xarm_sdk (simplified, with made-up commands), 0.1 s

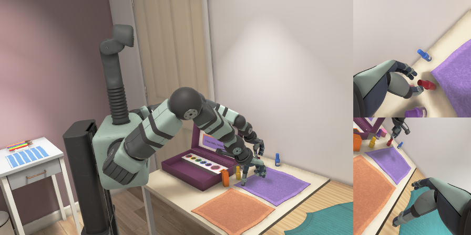R 521 -77 199, -1 0 -100, 86 51 -1, 81, tips 13 -11 103, 20 89 104, 5 90 105, -9 34 56. L 667 345 86, 0 0 -100, -72 -69 0, 27, tips 13 -19 105, 20 -59 105, 5 -59 105, -8 -34 56. Base. Camera 256 -1077 798, 1 95 -30, 99 -4 -11
right.set_servo_cartesian([520.9, -76.7, 198.5, -179.6, 0.0, 120.7])
right.set_gripper_position(850)
right.move_thumb(12.6, -10.6, 103.2)
right.move_index(19.9, 88.9, 104.3)
right.move_middle(5.2, 89.6, 105.3)
right.move_ring(-8.5, 33.7, 55.6)
left.set_servo_cartesian([667.1, 344.7, 86.2, 179.9, 0.1, -46.4])
left.set_gripper_position(287)
left.move_thumb(13.0, -19.4, 104.6)
left.move_index(19.7, -59.2, 105.4)
left.move_middle(5.1, -59.3, 105.1)
left.move_ring(-8.2, -33.7, 55.6)
base.move(0.0, 0.0, 0.0)

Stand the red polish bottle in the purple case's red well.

right.set_servo_cartesian([520.6, -76.6, 198.7, -179.5, 0.0, 120.7])
right.move_thumb(12.5, -10.3, 103.3)
right.move_index(20.0, 88.9, 104.3)
right.move_middle(5.3, 89.6, 105.3)
right.move_ring(-8.5, 33.7, 55.5)
left.set_servo_cartesian([667.6, 344.6, 66.8, 180.0, 0.1, -46.5])
left.set_gripper_position(254)
left.move_thumb(13.0, -22.7, 103.6)
left.move_index(19.7, -56.7, 104.9)
left.move_middle(5.1, -57.9, 104.6)
left.move_ring(-8.7, -33.7, 55.6)
base.move(0.1, 0.0, 0.0)
